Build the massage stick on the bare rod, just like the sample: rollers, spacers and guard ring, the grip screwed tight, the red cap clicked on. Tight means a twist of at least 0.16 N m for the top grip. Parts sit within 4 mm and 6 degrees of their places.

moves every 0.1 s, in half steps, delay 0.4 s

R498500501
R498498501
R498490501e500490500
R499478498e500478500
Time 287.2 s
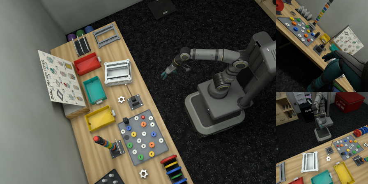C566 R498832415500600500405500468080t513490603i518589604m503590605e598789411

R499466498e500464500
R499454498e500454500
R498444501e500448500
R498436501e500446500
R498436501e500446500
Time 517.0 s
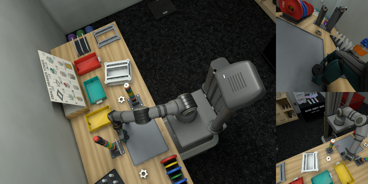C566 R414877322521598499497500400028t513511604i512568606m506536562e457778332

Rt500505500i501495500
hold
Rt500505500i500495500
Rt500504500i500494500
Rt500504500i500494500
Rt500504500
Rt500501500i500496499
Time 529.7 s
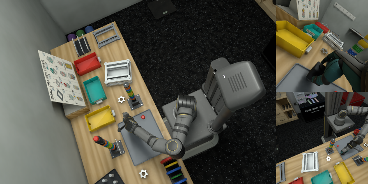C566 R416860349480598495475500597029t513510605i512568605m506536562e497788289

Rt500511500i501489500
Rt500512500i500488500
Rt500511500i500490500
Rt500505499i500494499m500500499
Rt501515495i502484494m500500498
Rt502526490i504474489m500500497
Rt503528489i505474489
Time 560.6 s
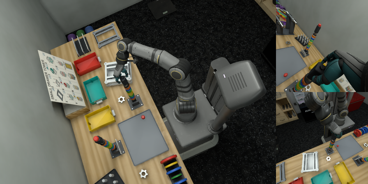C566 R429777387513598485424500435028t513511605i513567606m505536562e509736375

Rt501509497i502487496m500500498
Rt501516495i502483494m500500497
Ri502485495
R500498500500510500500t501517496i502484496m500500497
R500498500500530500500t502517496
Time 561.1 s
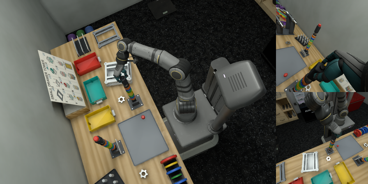C566 R429776387513598485424500435015t512519605i512559606m505536562e509736375

R500498500500560500500m500500497
R502498499500594500500
R502500499500622500500e482484288
R501502502500638500500i503484495m500500497
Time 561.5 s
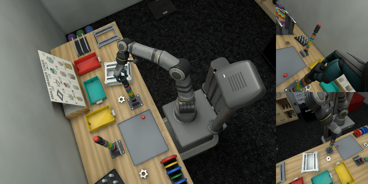C566 R429777387512598485422500437014t512519604i513557605m506536558e509736375

R502500503501644502500
R504500502501644502500
R504498499501646502500
R503498498502646499500m500501499
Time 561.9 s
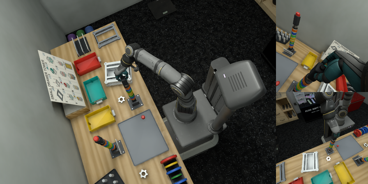C566 R429777387503598480401501487014t512520604i512557606m506536556e510731352

R500500497502646499500
R499500496502646499500
R499500496502646499500
R498500497502646499500t505516496e388606510
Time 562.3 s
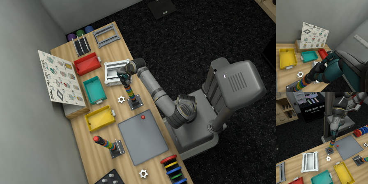C566 R430776387489598483418500557014t512520604i514557606m506537554e501742318

R498500497502640499500
R498502497502628499500
R499500498500606497500e443506559
R499500498499576498500e470482548
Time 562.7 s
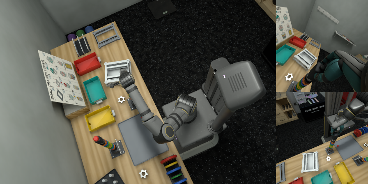C566 R430776387480598499500501600015t511520604i514557606m506538553e485763304

R499498498499546498500
R500498497499524498500
hold
hold
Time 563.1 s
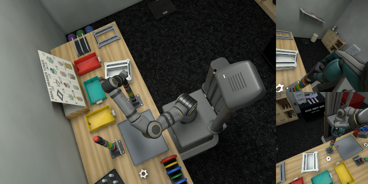C566 R430777387485598514565500576015t514519604i514556606m506538553e469774311

hold
R500500500500496500500t502513497i501488496
R500500500500494500500t501504499i500496499
R500500500500492500500t500499500i500501500
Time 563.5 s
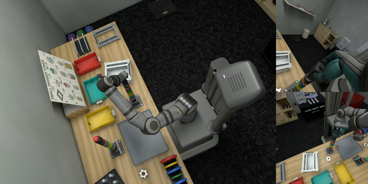C566 R430777387487598515576499565015t514519604i514556606m506538553e467771316

R498498501500490500500t500498500i500501500
R498498501500478500500t500498500i501501500
R498498501498462501500t500498500i501502500
R501498502498430501500t499495500i500507500m500500501
R502496503500398500500t499490500i499513499m500499505
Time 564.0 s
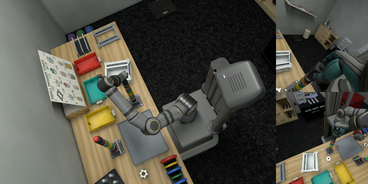C566 R430777387487598515575500567016t514519604i514557606m506538553e468771315

R502496503500372500500m500500505
R501496504501360502500i499506500m500500505
R499498506501356502500m500500505
R497498507503356500500
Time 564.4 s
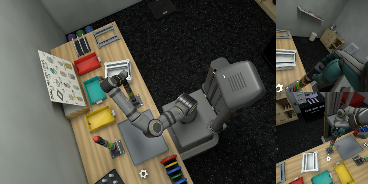C566 R429776387484598511559500581021t514516604i514561606m506538553e472769311

R497500507503356500500e612382598
R495502506500356500500m500500501
R495506506500354500500e547418641
R493506505500354500500e510442647
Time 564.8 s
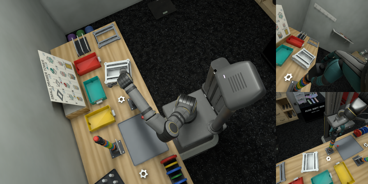C566 R430776387480598496485501599034t513507604i513572605m506537559e492755306

R492504503500354503500e499460664
R494500499500356503500
R496496501498366504500
R500496503500382503500e507520695
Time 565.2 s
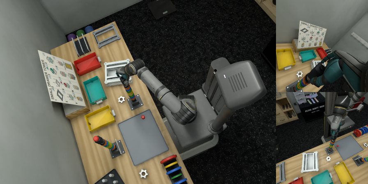C566 R430775387488598484422501563035t513507604i513572606m506537562e509737325

R498498504498412501500
R497502502498440501500
R497504500500468500500
R499502498500486500500
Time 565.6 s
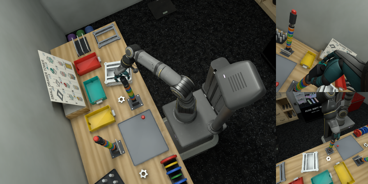C566 R429777387506598481404501474035t513507604i513572606m506537562e510731355

hold
hold
hold
Rt500506500i500496500
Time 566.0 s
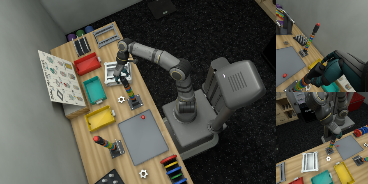C566 R429777388513598485423500436035t513507604i513572606m506537562e509736375

Rt500512500i500490500
Rt500512500i500489500
Rt500511500i500488500
Rt500508500i500494500
Rt500503500i500494500
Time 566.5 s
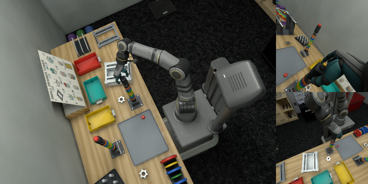C566 R429777387513598485424500435031t513509604i513569606m506537562e509736375

Rt500503499i500493498
Rt501509497i502487496m500500498
Rt501516495i502483494m500500497
Ri502485496
R498498501500510500500t501517496i502485496m500500497
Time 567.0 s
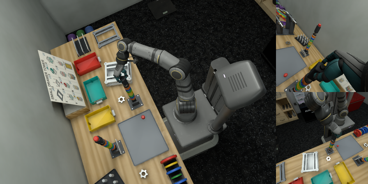C566 R429777387513598485424500435016t513520605i513559606m506537562e509736375

R498498501500530500500
R500498500500560500500i502484495m500500497
R502498499500594500500
R502500499500620500500e484484287
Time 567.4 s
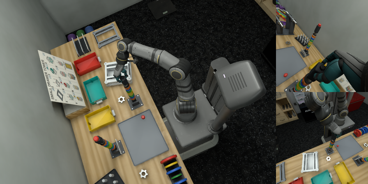C566 R429777387513598485424500435014t512520604i513557605m506537559e509736375

R503502500502636499500t503516496m500500498
R504498502503644500500
R504498502501646502500e455574302
R504498499501646502500t504516496m500501498
